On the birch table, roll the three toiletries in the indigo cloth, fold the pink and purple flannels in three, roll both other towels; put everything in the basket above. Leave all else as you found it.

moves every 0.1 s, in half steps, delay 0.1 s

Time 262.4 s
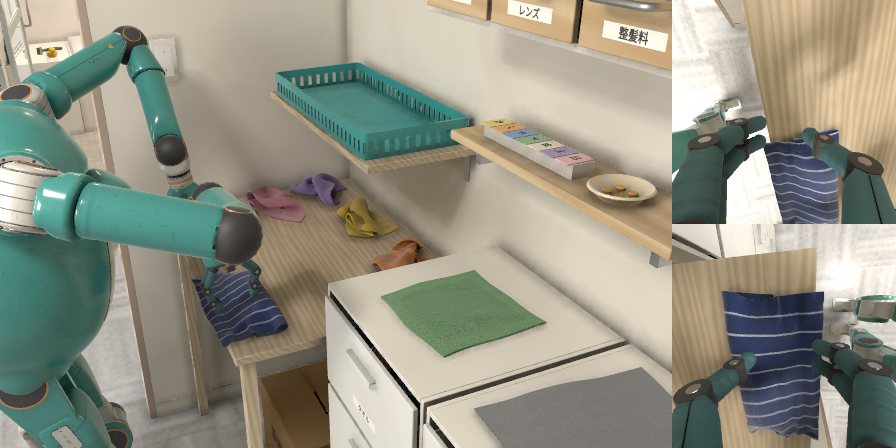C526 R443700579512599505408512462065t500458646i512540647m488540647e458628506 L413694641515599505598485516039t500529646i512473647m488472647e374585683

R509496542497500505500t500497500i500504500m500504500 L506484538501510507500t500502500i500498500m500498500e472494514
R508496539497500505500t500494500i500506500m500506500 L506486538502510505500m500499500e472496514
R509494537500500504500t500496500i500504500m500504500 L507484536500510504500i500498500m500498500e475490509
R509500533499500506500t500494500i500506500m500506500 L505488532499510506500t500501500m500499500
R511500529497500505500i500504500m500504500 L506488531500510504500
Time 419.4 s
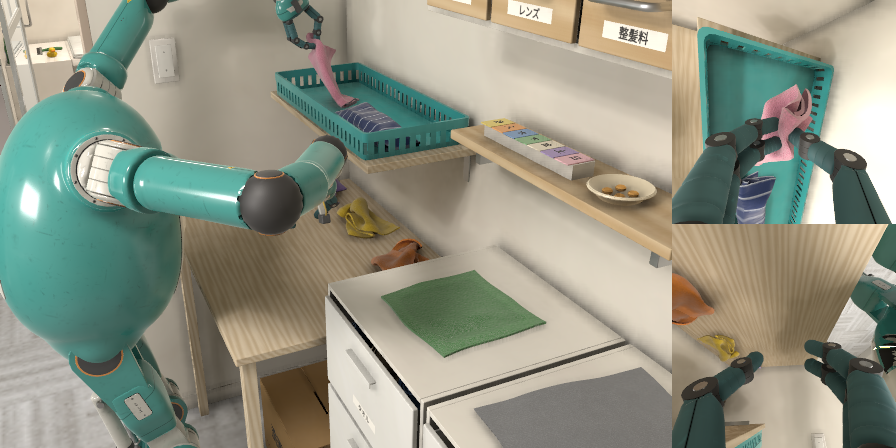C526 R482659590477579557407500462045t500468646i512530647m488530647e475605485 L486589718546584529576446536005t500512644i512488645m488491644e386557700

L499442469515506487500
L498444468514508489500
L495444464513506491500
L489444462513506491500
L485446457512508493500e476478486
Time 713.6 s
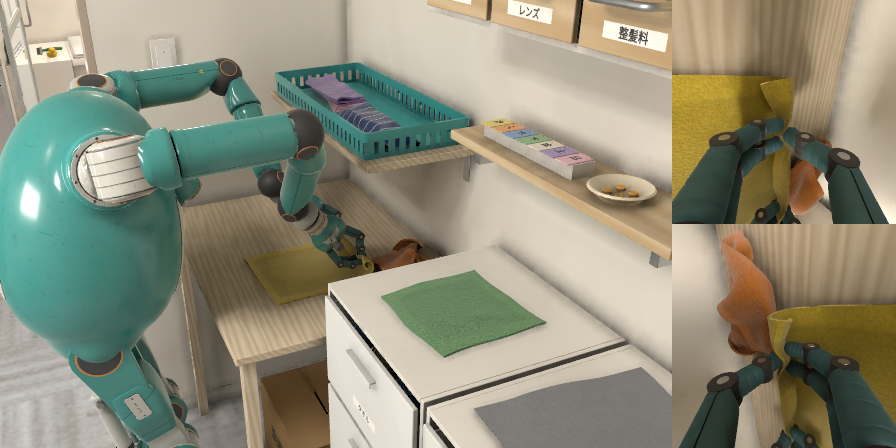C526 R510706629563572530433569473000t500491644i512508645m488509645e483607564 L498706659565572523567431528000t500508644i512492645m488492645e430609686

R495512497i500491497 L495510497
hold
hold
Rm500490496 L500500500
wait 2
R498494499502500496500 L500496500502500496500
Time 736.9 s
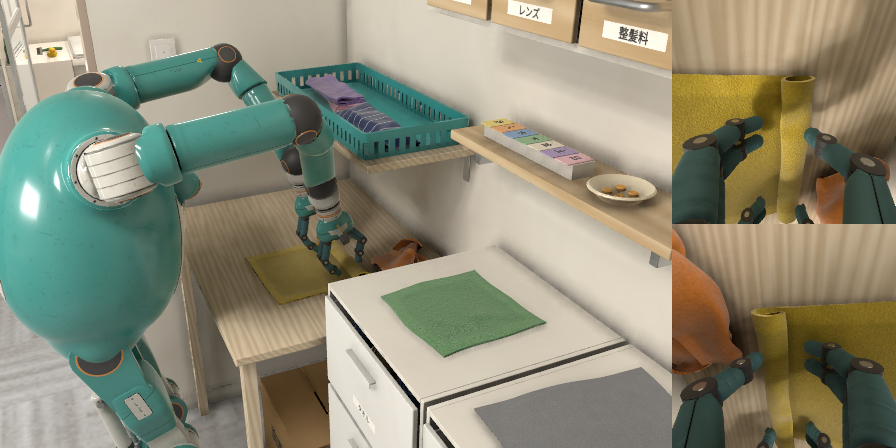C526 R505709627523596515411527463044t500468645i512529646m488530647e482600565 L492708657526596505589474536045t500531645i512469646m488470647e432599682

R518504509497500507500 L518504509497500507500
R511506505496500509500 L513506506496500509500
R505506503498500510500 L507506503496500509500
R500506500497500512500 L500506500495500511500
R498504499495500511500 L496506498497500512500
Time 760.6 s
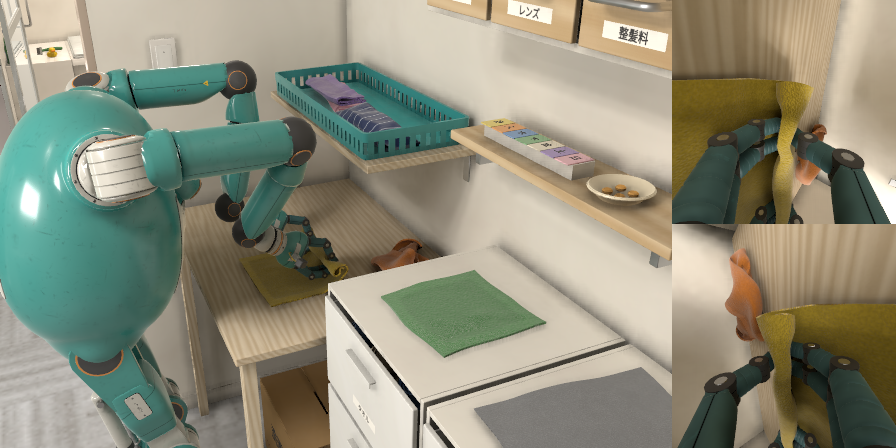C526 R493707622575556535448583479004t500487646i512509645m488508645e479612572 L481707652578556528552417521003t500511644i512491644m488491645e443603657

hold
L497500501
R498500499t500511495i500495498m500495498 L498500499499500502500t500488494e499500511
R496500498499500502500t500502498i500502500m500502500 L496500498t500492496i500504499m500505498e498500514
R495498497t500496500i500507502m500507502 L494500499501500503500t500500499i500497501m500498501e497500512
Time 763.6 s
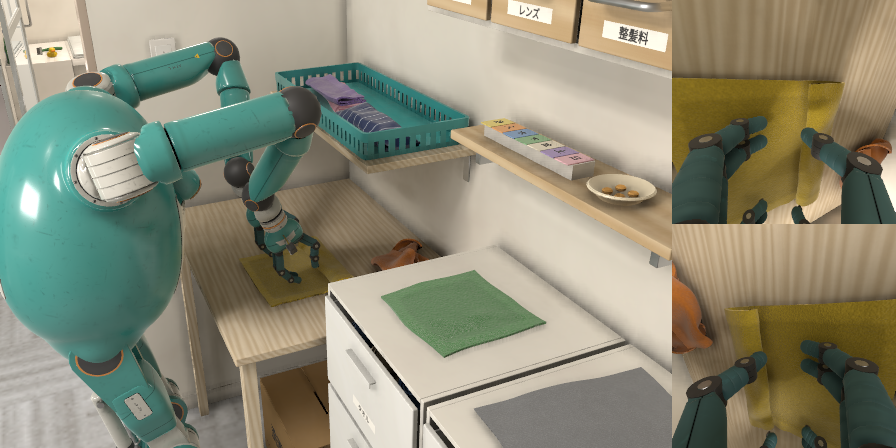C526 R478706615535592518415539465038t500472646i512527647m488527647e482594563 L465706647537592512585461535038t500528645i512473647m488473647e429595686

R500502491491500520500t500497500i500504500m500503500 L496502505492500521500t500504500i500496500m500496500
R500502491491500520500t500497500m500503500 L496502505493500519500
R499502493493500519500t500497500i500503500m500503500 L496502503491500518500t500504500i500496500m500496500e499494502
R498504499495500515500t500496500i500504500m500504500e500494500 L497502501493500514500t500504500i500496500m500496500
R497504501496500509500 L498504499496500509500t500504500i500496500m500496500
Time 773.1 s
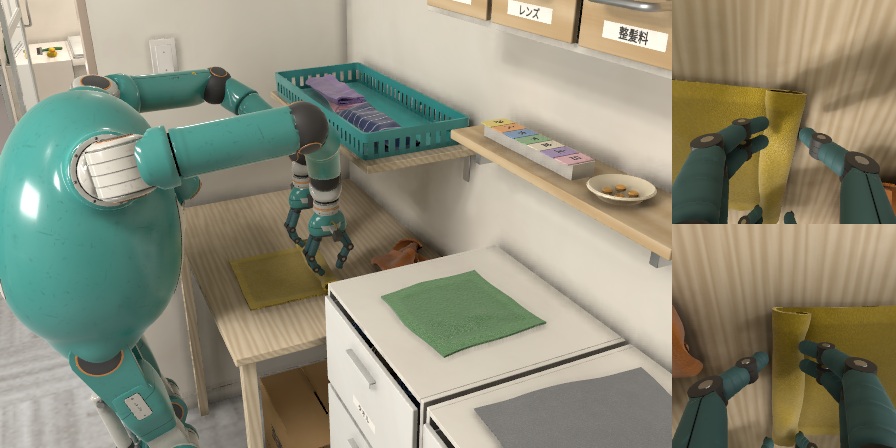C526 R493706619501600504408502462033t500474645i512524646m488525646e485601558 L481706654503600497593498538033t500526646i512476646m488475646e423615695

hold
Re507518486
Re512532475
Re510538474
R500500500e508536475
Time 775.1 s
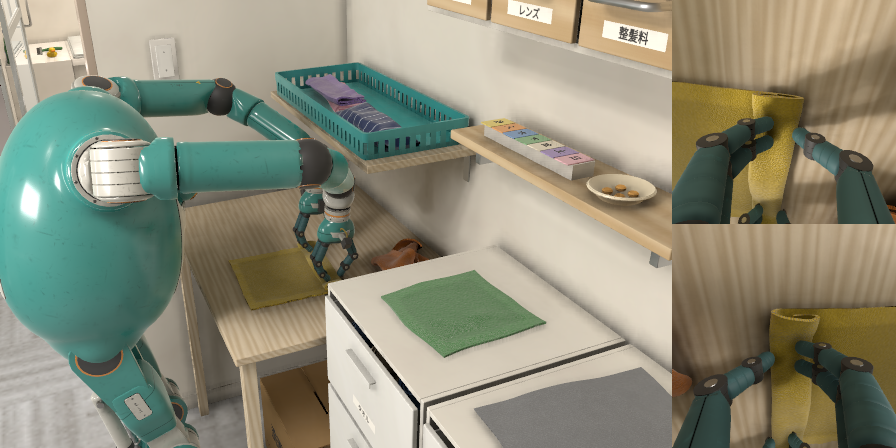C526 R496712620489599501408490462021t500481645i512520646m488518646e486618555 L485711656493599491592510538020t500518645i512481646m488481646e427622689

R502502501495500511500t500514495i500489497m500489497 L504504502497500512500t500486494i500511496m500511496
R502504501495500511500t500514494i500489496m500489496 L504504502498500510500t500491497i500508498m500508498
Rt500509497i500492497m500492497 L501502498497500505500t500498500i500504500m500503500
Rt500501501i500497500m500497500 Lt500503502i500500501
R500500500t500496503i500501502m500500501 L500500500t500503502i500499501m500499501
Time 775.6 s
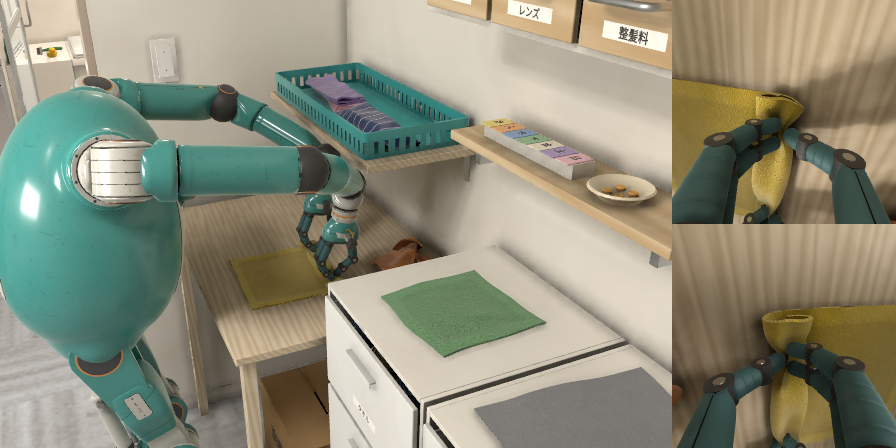C526 R496712620482598498409483463000t500493640i512510643m488510644e485621557 L485711656486598489591517537003t500509642i512489645m488489644e429624686

Rm500501501 Lt500503502i500498501m500499501
Rt500495502i500503501m500502501 Lt500503502m500498501
Rt500494503i500504502m500504502 Lt500505503i500496502m500497502
R498500499t500494503m500504502 Lt500500501i500500501m500500501
Rt500498503i500501502m500501502 L498500499t500495498i500504499m500504499
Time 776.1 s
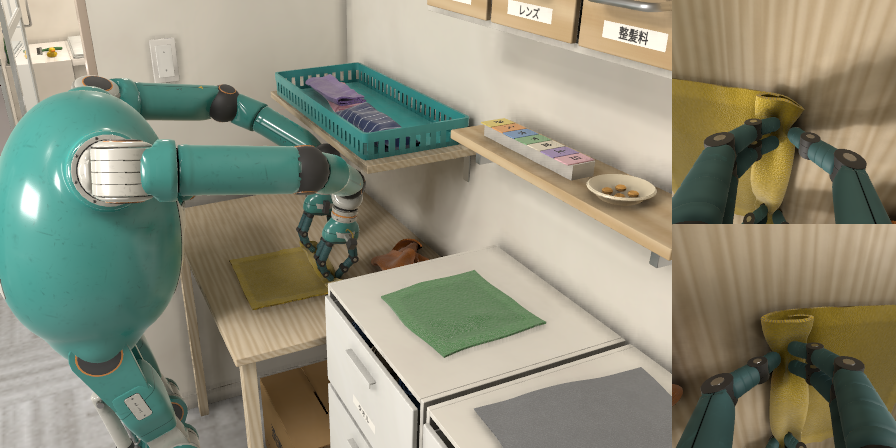C526 R496712620482598498409483463010t500486645i512513646m488513646e485621557 L485712656486598489591517537010t500514645i512487646m488487646e429625686

Rt500504499i500498499m500497499 Lt500487495i500509497m500509497
R497500501t500512495i500492497m500491497 Lt500487494i500510496m500510496
Rt500516493i500489496m500488495 L499500502t500491497i500507498
Rt500512495 Lt500491496i500508497
Ri500492498m500491497 L500500500501500498500t500490495i500509497m500508497
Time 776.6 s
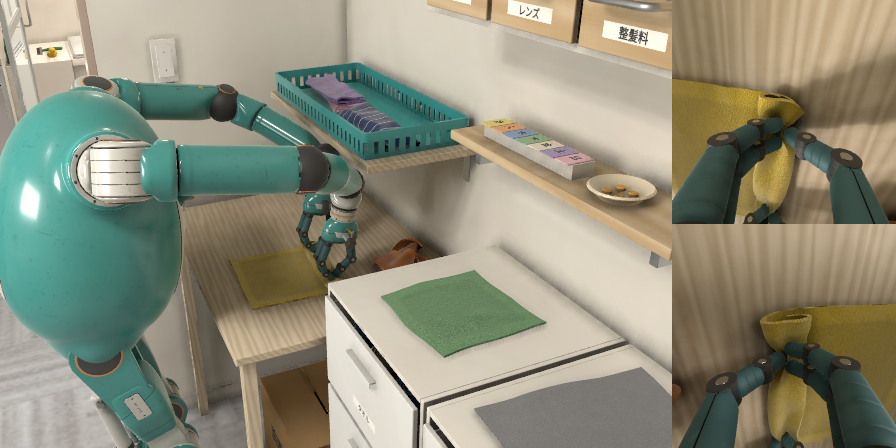C526 R495712620482598498409483463000t500494642i512508644m488509645e485621557 L485712656486598489591517537000t500508643i512491645m488491645e429624686

R501502498501500498500t500508496 Lt500489495m500509497
R499500497502500496500i500492497m500490496 L498500499501500498500
Rt500509496m500490496 L498498499502500496500
R500502500501500498500 Li500510496
R500502500502500496500 L500500500501500498500m500509496
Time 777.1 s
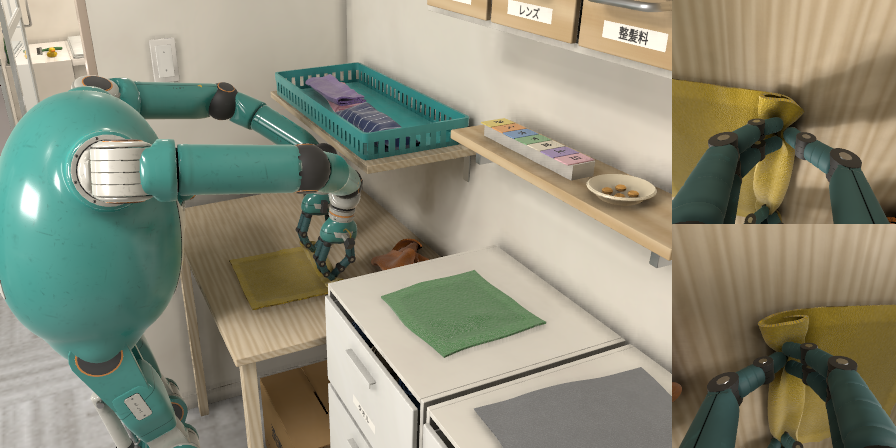C526 R495712620484599499409485462000t500494643i512506644m488508645e485620556 L485711656488599490591515538000t500508644i512491645m488491645e428623688

Rt500509496m500490496 Lt500488494
Ri500493497 L500500500
hold
hold
Rt500510495
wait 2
R500498500502500492500 L500498500504500491500
R498496499506500483500e505470489 L498496499507500481500
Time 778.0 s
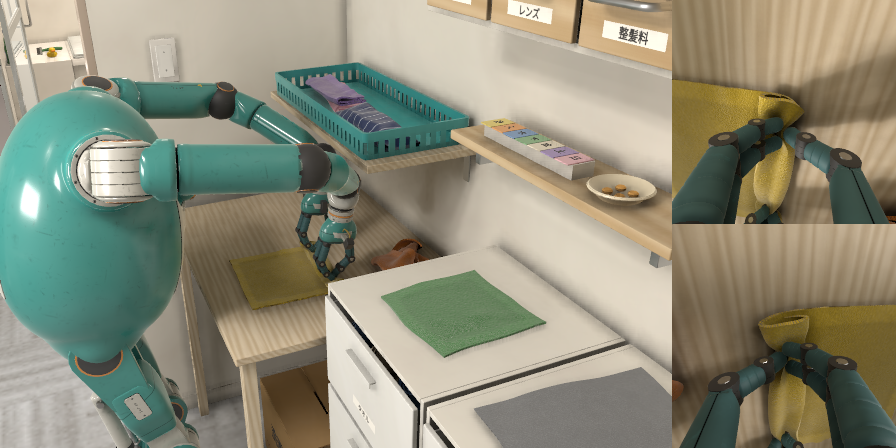C526 R495712620486599500408487462000t500494643i512506644m488508645e486619555 L485711656490599491592513538000t500508644i512491645m488491645e427623689

R498492499508500477500 L496490498508500479500
R498490499508500477500 L494490499510500478500
R498490499510500474500m500489496 L494490499512500475500
R499488497513500468500 L494488499513500468500
R496486498514500467500i500497499 L493486497514500467500
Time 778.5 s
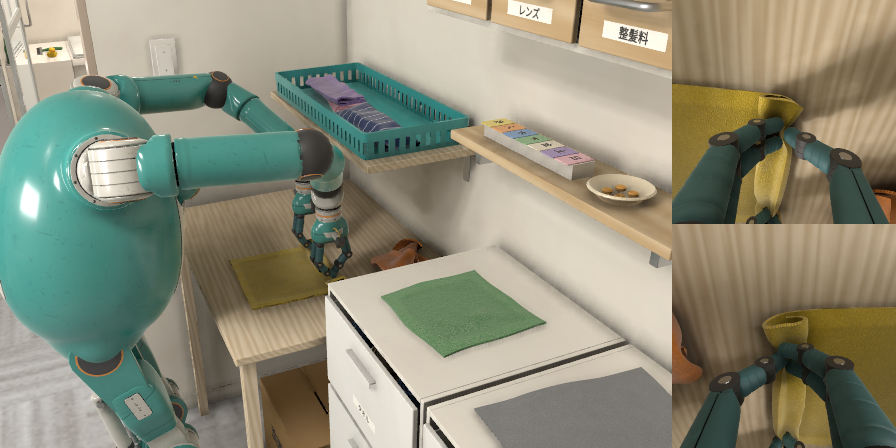C526 R495709620509599509408512462000t500495642i512502643m488508645e487608552 L484709656512599500592488538000t500509644i512491645m488491645e422615696

R496486498513500468500 L491488496513500468500
R498488499513500468500i500497499 L493490497513500468500
R498490499513500468500 L495490497513500468500
R498490499513500468500 L494490499513500468500e490508511
R498492499513500468500e500510504 L494490499513500468500e492514507
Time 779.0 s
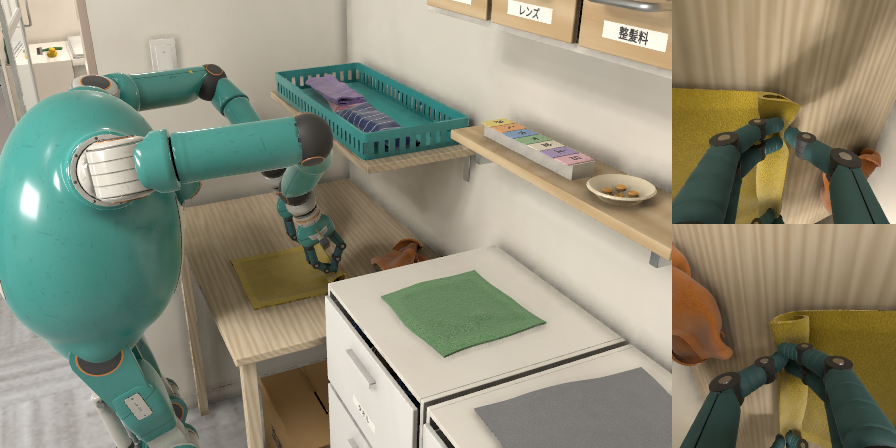C526 R495706620535591520416540465000t500495642i512502643m488508646e487604552 L483706655539591511585460534000t500509644i512492645m488492645e419615699

R498494499513500468500 L495494497513500468500
R497494501514500471500 L496496498512500470500
R497500501508500484500 L498500499509500482500
R500500500503500495500
hold
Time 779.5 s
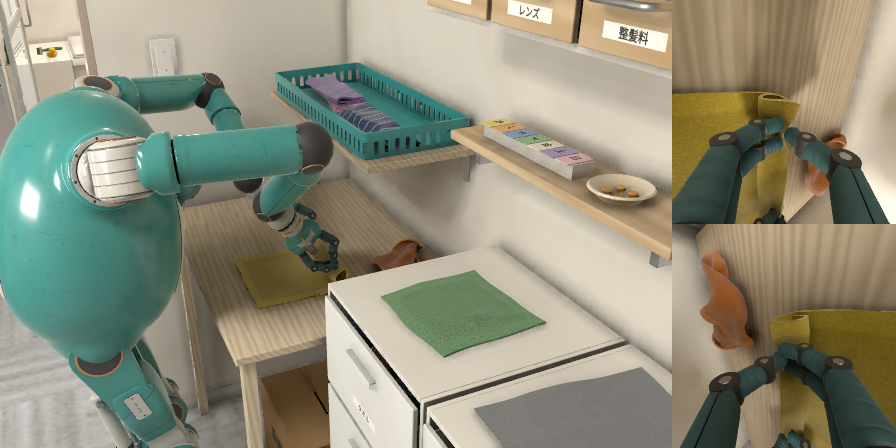C526 R495704620557577529429564471000t500495643i512502643m488508646e487609553 L482703655561577520571436529000t500509644i512492645m488492645e417620701

hold
L500500500
R500500500501500498500
R496498498503500495500 L496498498503500495500
R493498497502500490500 L493498497503500488500e501506498
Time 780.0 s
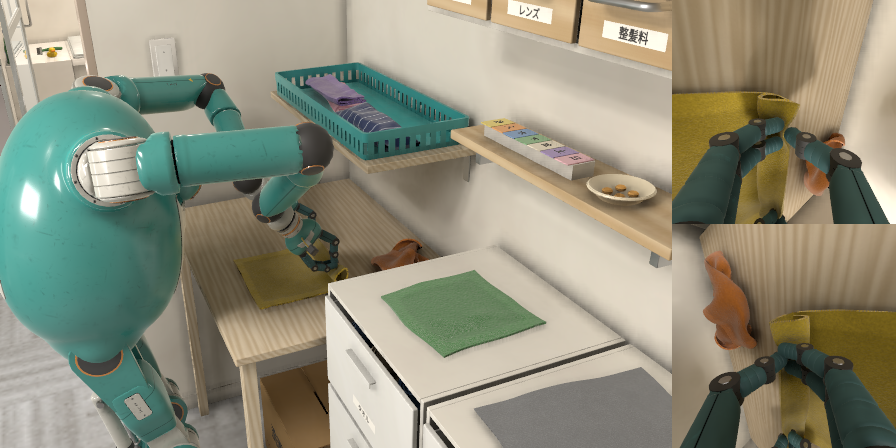C526 R495703620558575530430566472000t500495643i512502643m488508646e487609553 L482703655562575520570434528000t500509644i512492645m488492645e417621701

R488498497504500486500 L488498492503500488500e518484484
R486496496506500487500 L487496490505500489500e540456468
R486498493504500491500 L485500484502500490500e561432442
R484502492503500495500 L483504490501500494500e573414417
R483502494502500496500 L481504493502500496500e572414395
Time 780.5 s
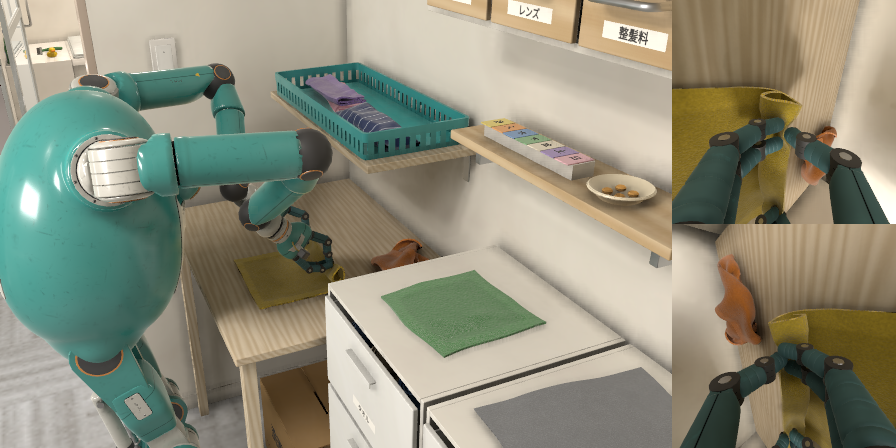C526 R491703618565568533437573474000t500495643i512502643m488507646e486613554 L478703652570568522563427526000t500509644i512492645m488492645e429608688

R481504493502500496500 L483502499503498499500e562428388
R483504494500500500500 L484500501501498503500e532460433
R484508492497500507500 L486504498499498506500e505490489
R486506496496500509500 L486508496496498509500e494502513
R488510497496500509500 L486512496496500509500e491506518
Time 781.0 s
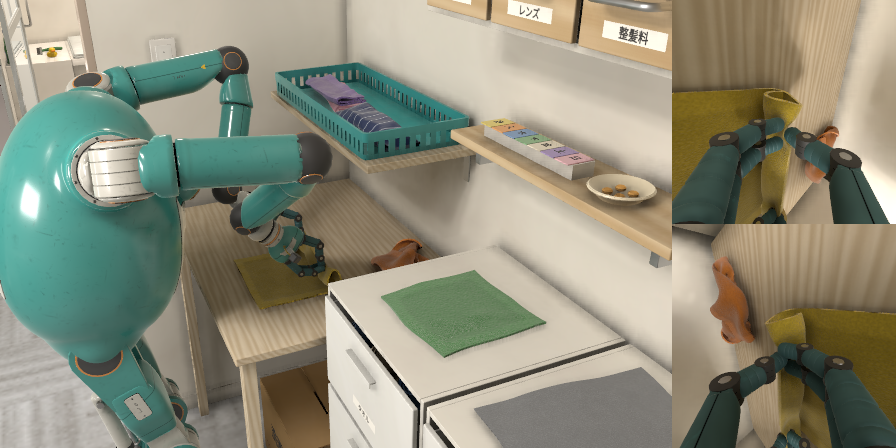C526 R487704617564570532435571474000t500495643i512502643m488507646e486614555 L474704651568570523564428526000t500509644i512492645m488492645e436598674

R489512495496500509500 L488512497497500512500e491508518
R491512496495500511500 L489512495494500513500e491504518
R493512497496500514500 L493512497494500513500e491504518
R496508498496500514500 L496508498495500511500e490502515
L498504499497500507500e494500508
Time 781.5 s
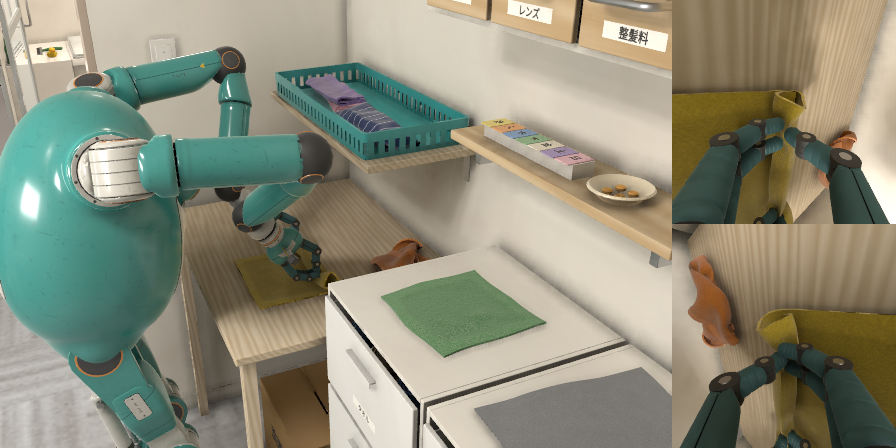C526 R484708615555578529427562470000t500495642i512502643m488508646e487613554 L471707650559578519572438530000t500509644i512492645m488492645e434599680

R498502499i500496499
R498502499 L500502500
hold
Rt500510495m500489495 L498500499
R496500498501498503500 L495500497497502501500e495504511
R491502496500498504500 L491502496e488508521
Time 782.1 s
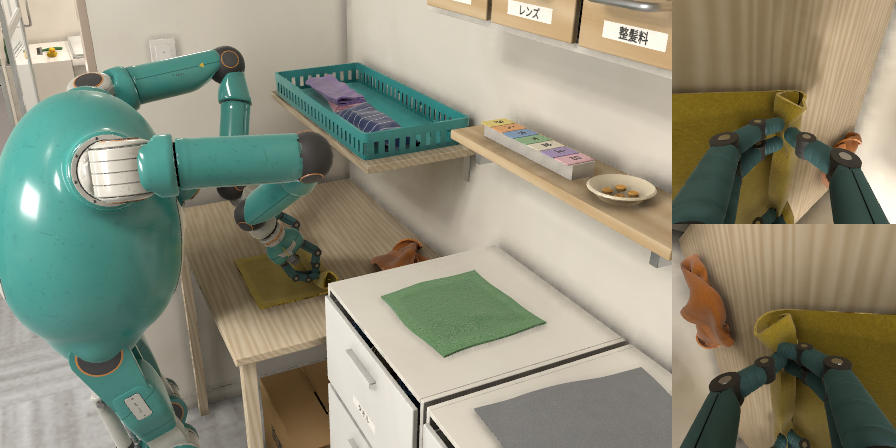C526 R483708615554579529427561470000t500495643i512501643m488507646e487613553 L470708650558579518573439530000t500509644i512492645m488492645e433599681

R487502494502498505500i500497498 L486504496496502503500e487512523
R483502494502498505500 L485502495494504504500e487508523
R482506491499498506500 L481506493496502505500e488510521
R486502493497498505500 L486500493497500505500e490508515
R487502494497500507500 L487500494497500505500e490504513
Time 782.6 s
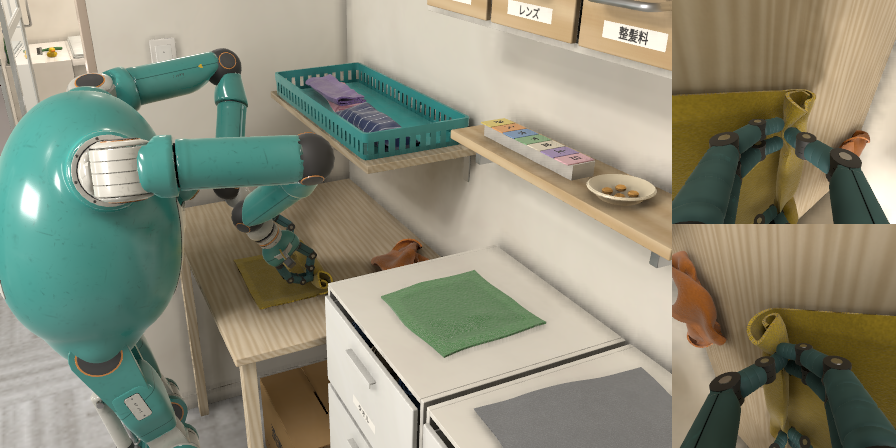C526 R480709614550581530424558469000t500495642i512500643m488508646e487613551 L466708649556582514576442531000t500509644i512492645m488492645e430602687

R486504493497500507500 L485504495497500507500e491508514
R488498497499500506500 L489498495497500505500e491506514
R486502496 L486504496497500505500e492510512
R491500496498500504500 L491500496498500504500e490508511
R493500497498500504500 L493500497498500504500e490508511
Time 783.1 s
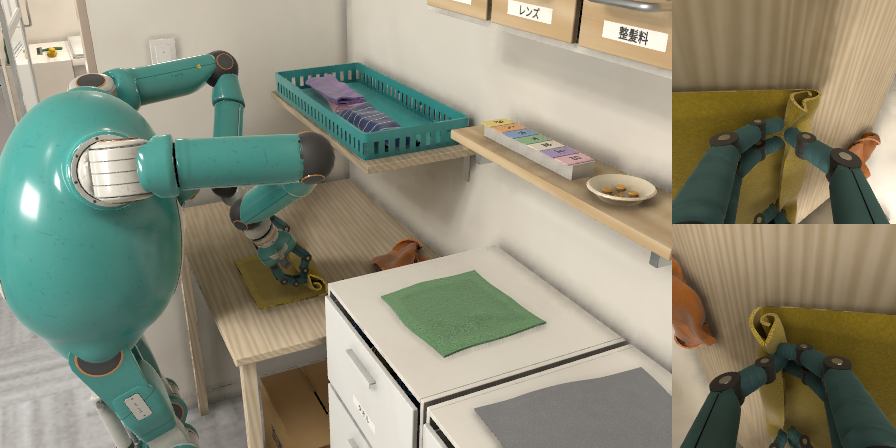C526 R476709612545584529422553468000t500495642i512501643m488508646e487612551 L463709647552585512579448532000t500509644i512492645m488492645e427604690

R496502498
R498502499499500502500
hold
hold
hold
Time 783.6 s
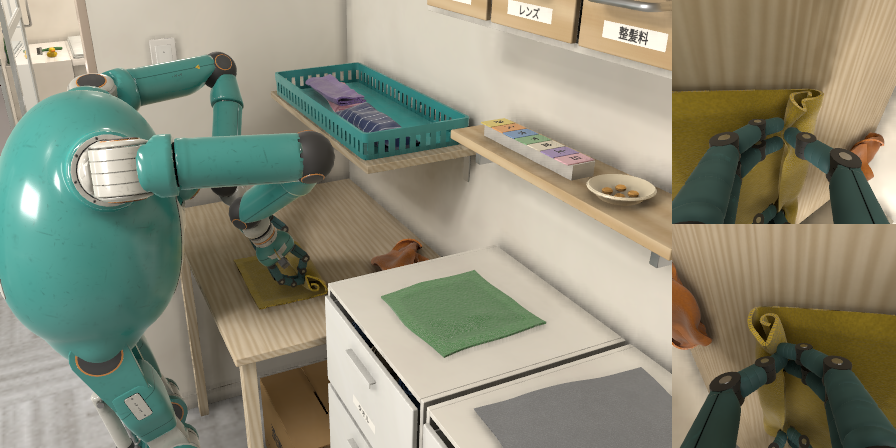C526 R475709612544586528421551467000t500496642i512501643m488508646e487612551 L462709647550586511579449533000t500509644i512492645m488492645e427605691

R505500503497502501500 L504500502501500503500e498500504
R511500505496502505500 L509502504499500506500e495500506
R514502507495500506500 L514502507498498508500e495500506
R517502506497500505500 L519502507499498506500e496500505
R517502506498500504500 L519502507500500504500
R519500507 L519500507
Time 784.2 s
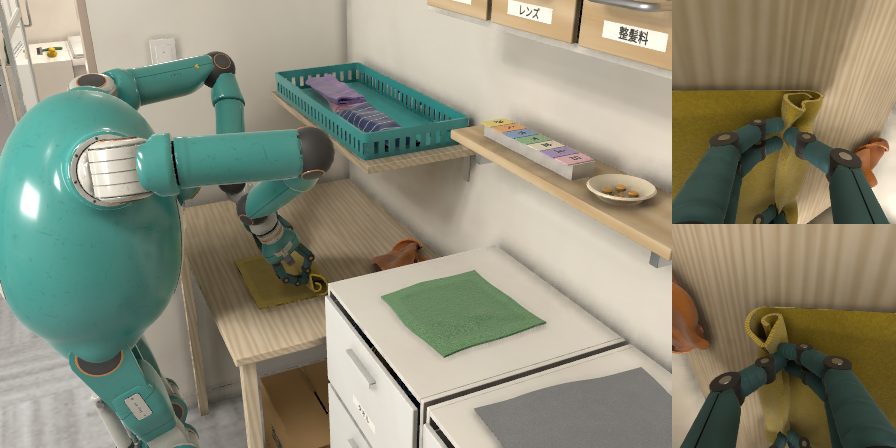C526 R478710613540588525418547466000t500496642i512501643m488508646e487610551 L465710648546588512582453533000t500509644i512492645m488492645e426605692

R516502508499500502500 L516500508499500502500
R516502508 L514502507
R513502506499500502500 L514500507
R510500502 L510500502499500502500
hold
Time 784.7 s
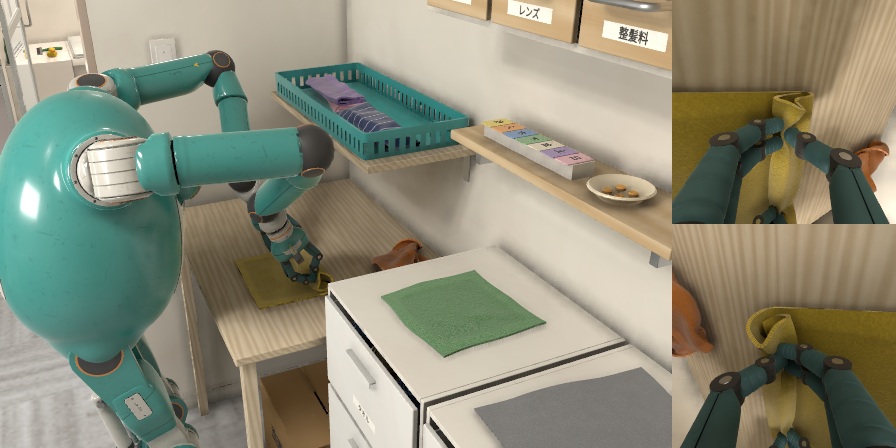C526 R482710615539589524418546466000t500496642i512501643m488508646e487609551 L469710650545589511582454534000t500509644i512492645m488492645e426604692

R502500501
hold
hold
R493500497 L495500497501500498500
R487498494 L487498494
R481496493501500498500 L481496493501500498500
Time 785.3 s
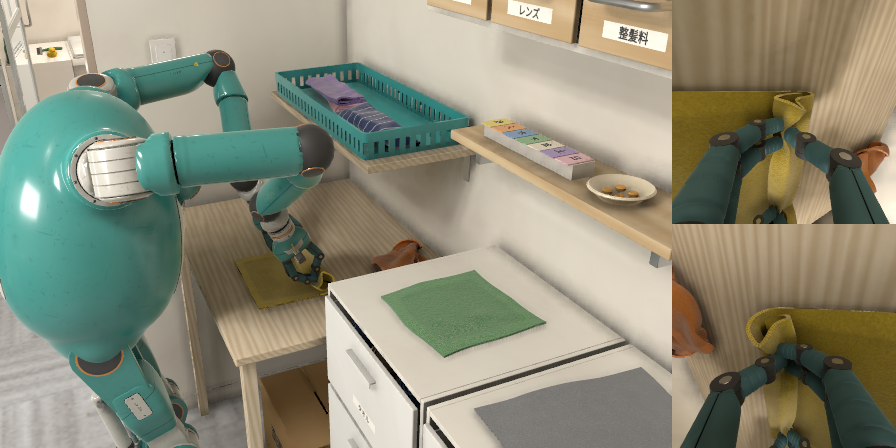C526 R482710615539589524418545466000t500496642i512501643m488508646e487609551 L469710649545589511582454534000t500509644i512492645m488492645e426604692

R479496492 L477496492e499500502
R477500492 L477500492e499500502
R478500490502500501500 L478502490497500501500e498502504
R478502490501500503500 L479502492497502501500e497504505
R480504491500500504500 L479502492497502501500e497504507
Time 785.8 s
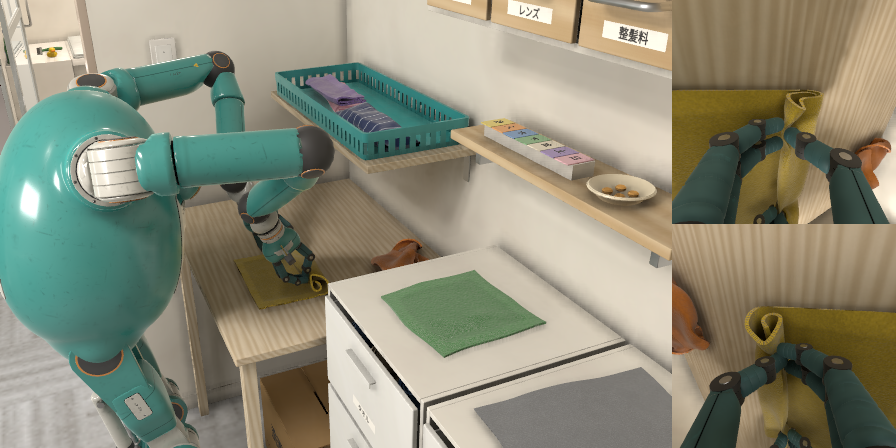C526 R476709612539588525418546466000t500496642i512501643m488508646e488610551 L463709647545589510582454534000t500509644i512492645m488492645e425605693

R481502493502498505500 L481502493495502502500e495504506
R483500494502498505500t500509496i500497499 L483502494495502502500t500489495i500508497m500508497e492502507
R487502494500498504500t500506498i500500501m500492497 L486500496496500503500t500491496i500507498m500506498
R493498497500498504500t500497501i500507502m500500499 L493498497496500503500i500506498
R495498497500500504500t500491502i500512503m500505500 L495498497496502505500t500495498i500503499m500503499
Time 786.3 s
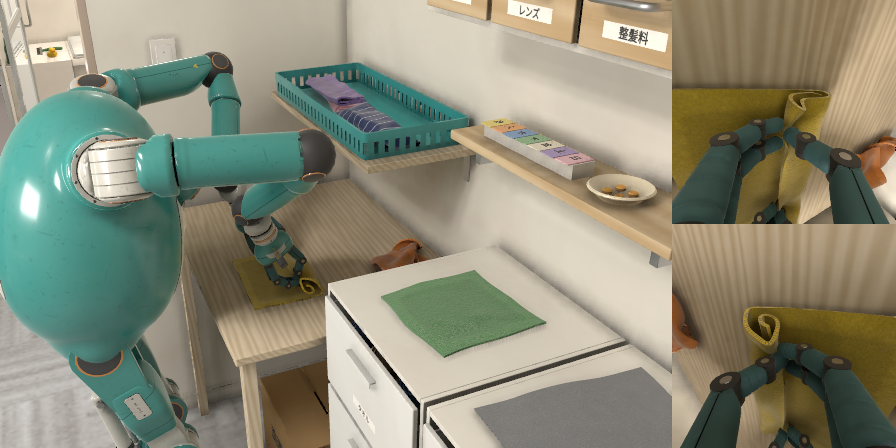C526 R472710610535590526416543465000t500496643i512501644m488508646e488611549 L459710645543590506583457535000t500509644i512492645m488492645e424605695

R496496498500500504500t500490503m500505501 L496496498t500502500i500497500m500497500
R496494498500500504500t500487502i500511502m500508501 L496494498498500504500t500508501i500493501m500493501
R496494498499500506500t500493501i500506501m500505501 L496494498497500505500i500493501
R496496498498498508500t500494500i500506500m500506500 L496494498495500506500t500509501i500492501m500491501
R495496497498498510500i500504500 L494496499494500508500m500495501
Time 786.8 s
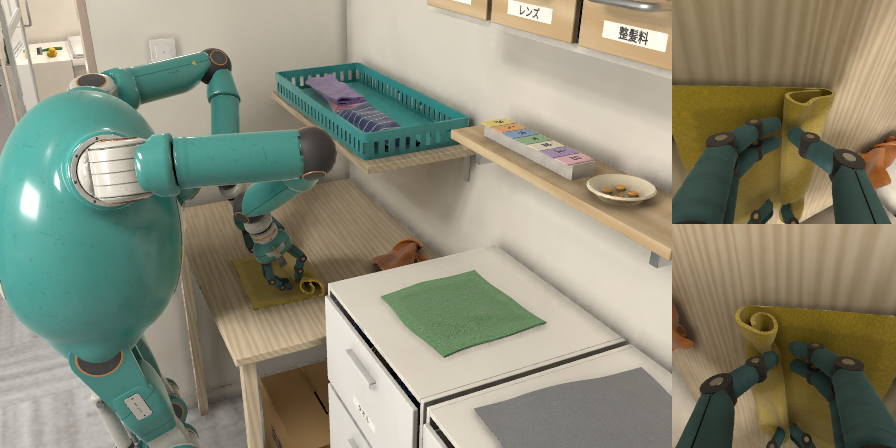C526 R470709610530592526414538465016t500482645i512515646m488515647e488608547 L457708645540592503586462535012t500515645i512486646m488486646e423602695

R495494497498500510500t500497500i500504500m500504500 L494494499496500509500t500505500i500495500m500495500
R495492497498500510500t500496500i500505500m500504500 L495492497496502509500t500504500i500495500m500496500
R495492497498500510500m500504500 L495492497495502511500t500504500m500496500
R498492499495500511500t500496500i500504500m500504500 L498492499495500511500t500504500i500496500m500495500e502474492
R505490503492500512500m500503500 L505492503496498514500i500497500e509466482
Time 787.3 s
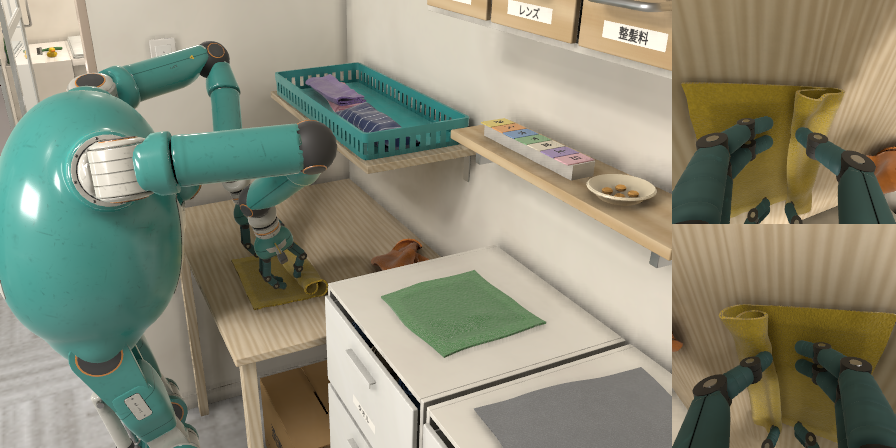C526 R469707609521595524411529464026t500478645i512521646m488521647e488604546 L456706644531595499589471536026t500522645i512479647m488479646e422597695

R513488506490502513500t500497500i500504500m500504500 L514490504499498517500t500503500i500496500m500496500e515462474
R519492507486502516500i500503500 L519490507500500520500e514472476
R524494509486502516500t500498500 L524492509500500520500t500502500e510484485
R525498512490500513500 L527498508499498517500
R526502515490500511500t500498500i500501500m500501500 L527502508499498515500t500501500i500499500m500499500
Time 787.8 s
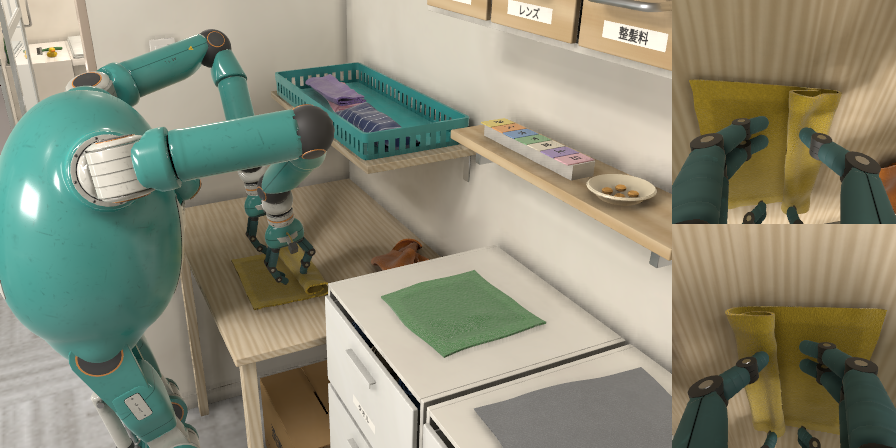C526 R473705611509599513408513462034t500474645i512525646m488525647e487599549 L460704646515599498592487537034t500526645i512475647m488475646e426591689

R525504512490500511500t500499500e498504514 L526504510499500515500t500501500
R519504507492500512500e497506512 L521504508498500513500
R509502504e499504506 L509502504498500508500
R504500502e499502502 L502500501
Re500502500
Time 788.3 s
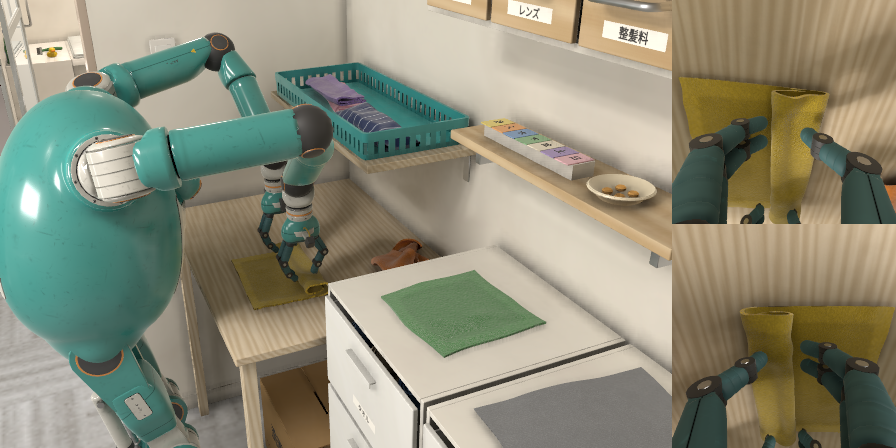C526 R478705613501600506408503462036t500473645i512526646m488526647e487600551 L465705648505600496592497538036t500527645i512474647m488474646e427593688

hold
Rt500498500i500503500m500503500 L500500500501500498500t500502500i500497500m500497500
R500500500502500492500 L500502500503500493500
R500502500503500484500t500496500i500504500m500504500 L498502499508500488500t500504500i500496500m500496500
R500504500504500482500i500503500m500503500 L496504500510500485500i500497500m500497500
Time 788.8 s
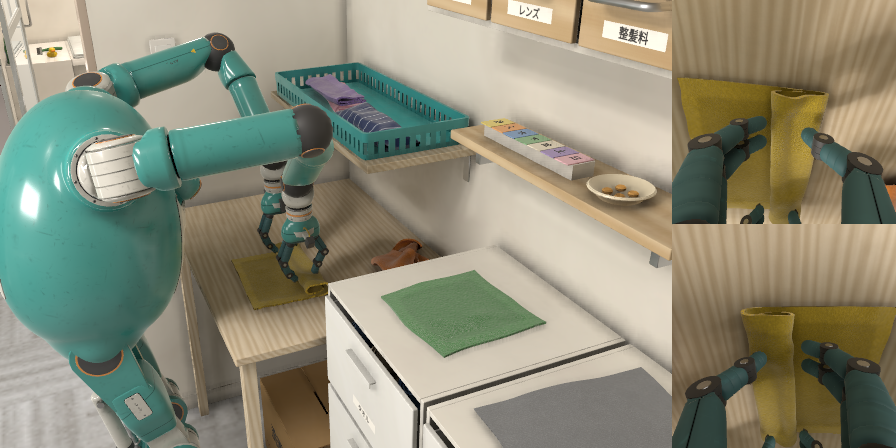C526 R478705613503600507408506462039t500472645i512528646m488528647e487600552 L465705648507600498592494538039t500528645i512472647m488473646e427592687

R502504501506500483500t500496500i500504500m500503500 L498504499508500484500t500504500i500496500m500496500
R502506501506500483500t500496500i500504500m500504500 L498506499508500484500t500504500i500496500m500496500
R502508501506500483500t500496500m500504500 L498506499508500484500t500504500i500496500m500496500
R504510502504500486500t500496500i500504500m500505500 L500510500507500486500t500504500i500496500m500496500
R505510503503500488500t500496500i500504500 L504510502506500487500t500504500i500496500m500496500
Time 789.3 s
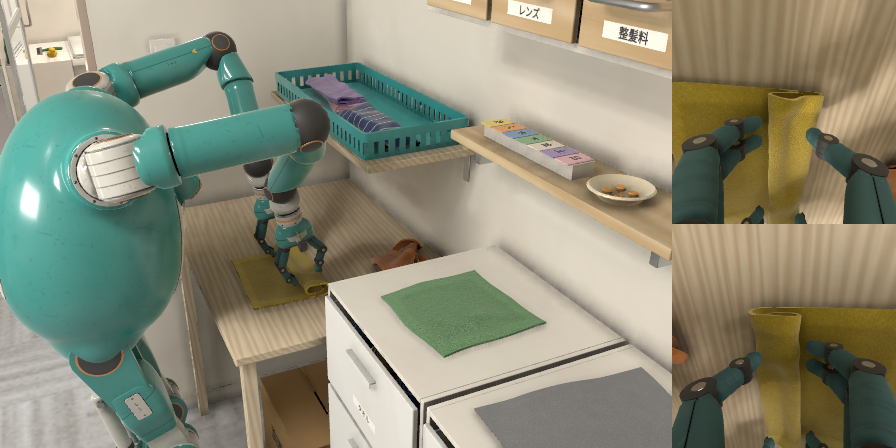C526 R479707613521597513410524463049t500466645i512533646m488533647e486599555 L465707648523597506590476537050t500534645i512467647m488467646e428593686

R505510503505502489500t500495500i500505500m500505500 L505512503505500489500t500505500i500495500m500495500
R505510503504500491500 L507510503502500490500
R507506503503500495500 L510506502i500498500
R511502505501500498500m500501500 L514502504t500501500m500499500
R514500504 L515500505
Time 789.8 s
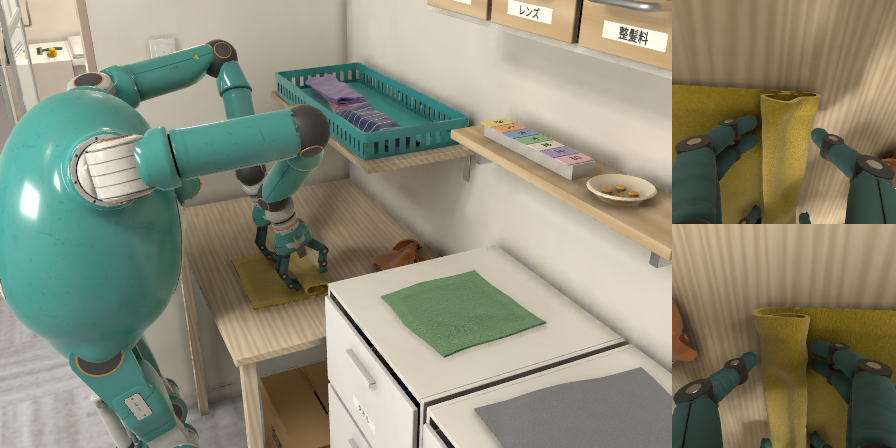C526 R481709614528595516412532464059t500461645i512538646m488538647e486602556 L467709649531595509588468536060t500539645i512462647m488462646e428597687

R515500505499500502500 L516500508
R515500505 L518500509e506492492
R514500507 L516500508499500502500e507492490
R517500506 L519500507
R516500508499500502500 L519498507
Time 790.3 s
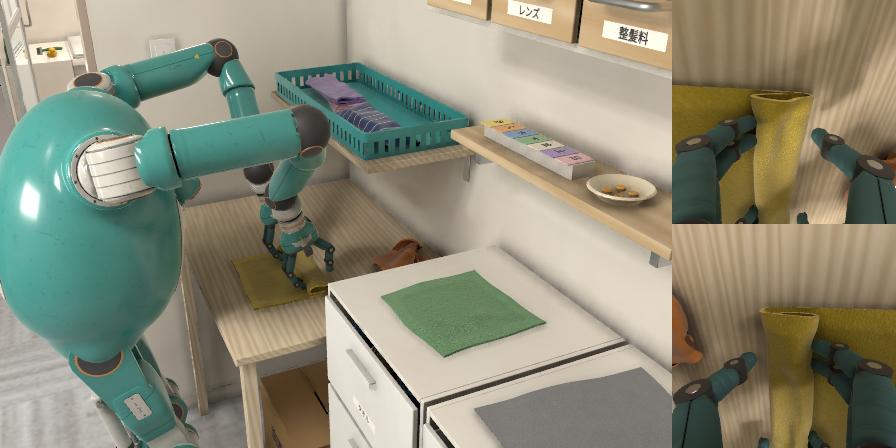C526 R485710616527595515412531464060t500461645i512538646m488538647e486602556 L471709650530595508588469536060t500539645i512462647m488462646e429596686

R516500508e497496507 L519500507
R516500508e497496507 L520500509499500502500e499508502
R521500508 L523500511e497512507
R521502508 L523502511e497514505
R519502507499500502500 L521502508e502508501
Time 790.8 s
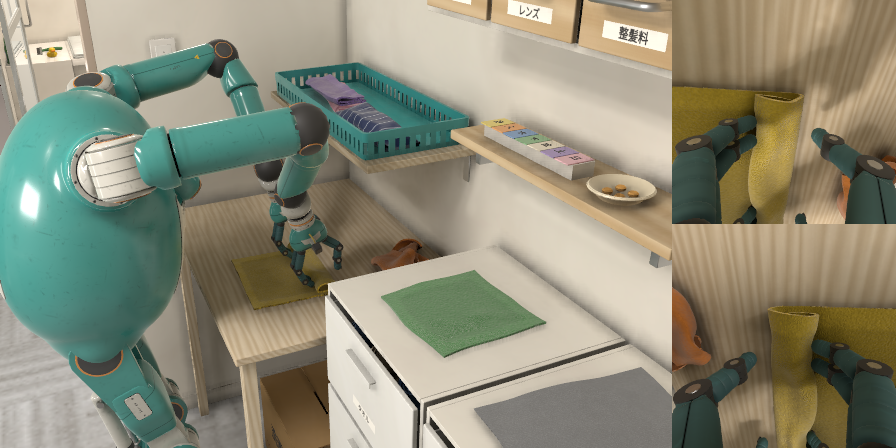C526 R490710618527595515412530464060t500461645i512538646m488538647e485601557 L477709653529595508588470536060t500539645i512462647m488462646e429597686

R517500506 L519500507499500502500e504504497
R513500506 L514502507
R509498504500500500500 L511498505
hold
R500502500
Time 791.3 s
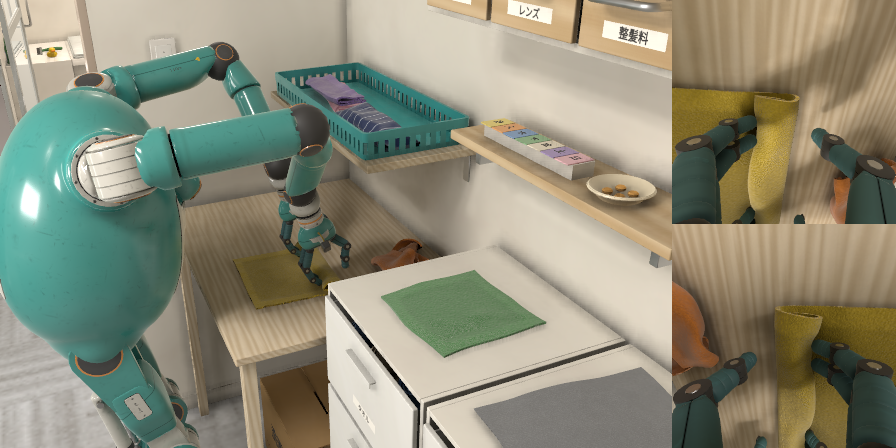C526 R494710619526596514412529464060t500461645i512538646m488538647e485602557 L482709655528596508589471536060t500539645i512462647m488462646e430598686

L500500500
hold
R498500499
R493498497498500504500 L493498497500500504500
R484494492497500505500t500501500i500499500m500499500 L482496491499500506500t500499500i500501500m500501500
R474492490497500507500 L473494487499500506500
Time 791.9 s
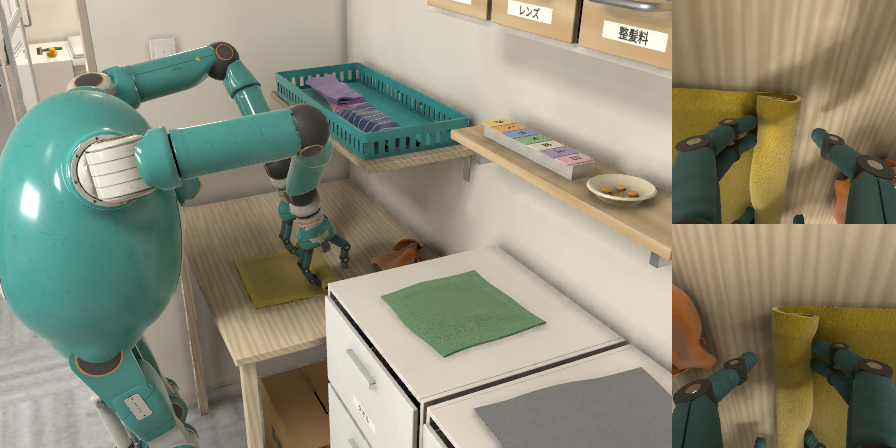C526 R492709619523596513411527463060t500461645i512538646m488538647e485601557 L480709654526596507589473536060t500539645i512462647m488462646e430597686

R467492486497500507500t500503500i500497500m500497500 L467494486498498508500t500497500i500503500m500503500
R463494485497500507500t500505500i500497500m500496500 L461494484496500509500t500496500i500503500m500503500
R459496485496500509500t500503500i500497500 L458496482495500511500t500497500i500503500m500503500e497488501
R453498482494500513500t500503500i500497500 L453498482497500512500t500497500i500503500e498488499
R449498480494500513500t500508499i500493499m500493499 L449498480497500512500t500492499i500507499m500506499e496492503
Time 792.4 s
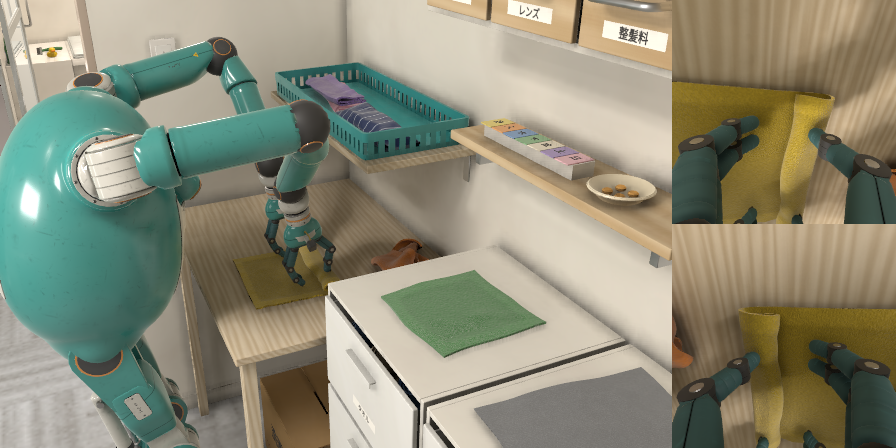C526 R481708614515598509409517462052t500465646i512535647m488534647e486599556 L468708649517598505591482537053t500535645i512466647m488465646e429594686

R449498480495500511500t500501500i500499500m500499500 L449498480495500511500t500499500i500501500m500501500e496494505
R450500479495500511500t500505499i500496499m500495499 L450498479495500511500t500495499i500504499m500504499
R449502478496500509500t500502500i500498500m500497500 L449500478495500511500t500498500i500503500m500502500
R445504476497500507500t500504500m500497500e498498504 L445504476496500509500i500502500m500502500
R444506478498500508500t500508498i500494499m500494499e497500505 L442508477497500507500t500493499i500506500m500505500
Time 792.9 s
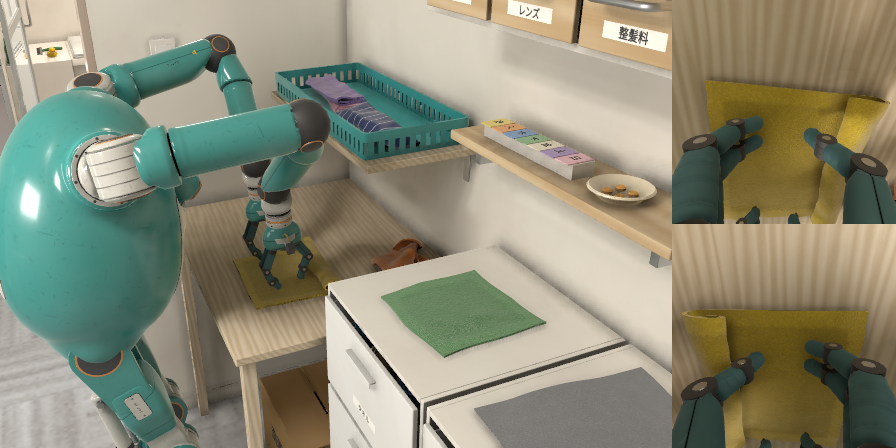C526 R466708608506600505408508462041t500471645i512530646m488529646e486598555 L454708643508600500592493538043t500530645i512471646m488469646e428594688

R446508479498500508500t500504501i500496501m500496501 L446508479499500506500t500496501i500504501m500504501
R458510482497500507500t500502501i500496501 L458510482499500506500m500504501
R470510488497500505500t500499501i500501501m500500501 L471510486497500507500i500502500m500504500
R485512495498500504500t500506499i500496499m500495499 L486512493t500496499i500504499
R495514497498500504500t500501500i500498500m500499500 L495514497498500504500t500499500i500501500m500502500e504508495
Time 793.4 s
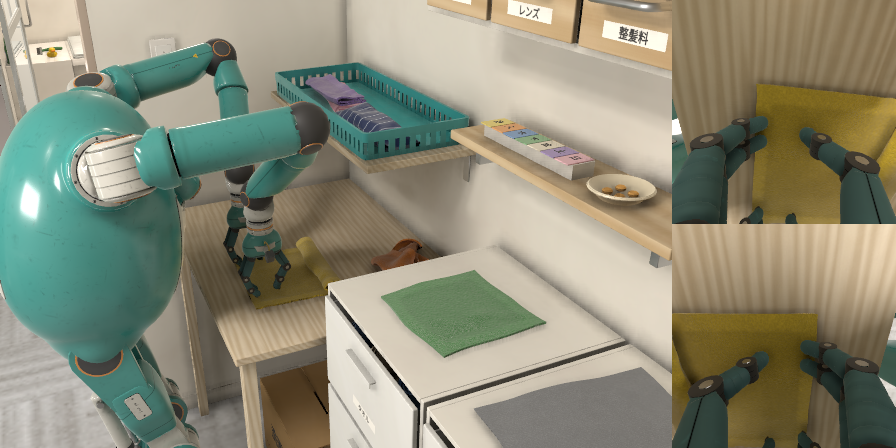C526 R456711604501600503408502462033t500475645i512526647m488525647e486601556 L443710639502600498593498538033t500525646i512475646m488475646e428597688

R500514500t500499500 L500514500e505506494
R500510500499500502500m500501500 L502510501
R500506500 Lt500501500
hold
Rm500501500
Rt500503500i500498500m500498500 L500502500t500497499i500503499m500502499
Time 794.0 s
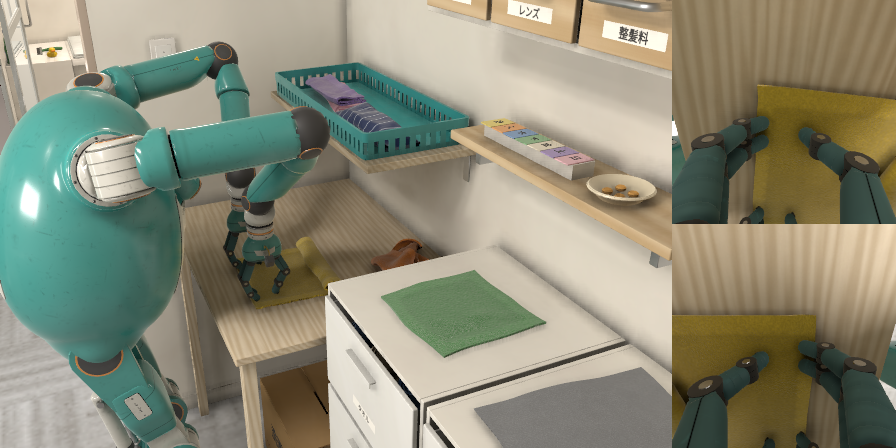C526 R455713604499600503408500462032t500475645i512524646m488523646e486603557 L443713639501600498593499538032t500525645i512476647m488476647e429598687

Rt500509497i500493498m500493498 Lt500490497i500507498m500507498
Rt500515495i500489497m500489497 Lt500485495i500512497m500512497
Rt500515495i500488497m500488497 Lt500485495i500511497m500512497
Rt500511497i500490498m500491498 Lt500489497i500510498m500510498
Rt500491504i500505502m500506502 Lt500509504i500495502m500495502
Rt500490505i500506503m500506503 Lt500510505i500494503m500494503
